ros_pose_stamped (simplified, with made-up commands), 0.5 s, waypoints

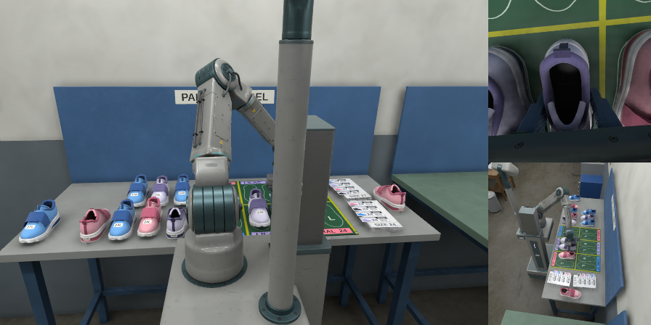R -187 -369 42, 1 0 -100, -100 0 -1, 51. Base. Camera 48 647 585, -9 -94 -34, -100 9 1
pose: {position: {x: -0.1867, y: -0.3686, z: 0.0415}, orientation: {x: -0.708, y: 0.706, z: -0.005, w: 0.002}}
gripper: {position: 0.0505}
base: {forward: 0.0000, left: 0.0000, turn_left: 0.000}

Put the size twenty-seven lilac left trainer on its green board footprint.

pose: {position: {x: -0.1866, y: -0.3686, z: 0.0336}, orientation: {x: -0.709, y: 0.705, z: -0.004, w: -0.001}}
gripper: {position: 0.0642}
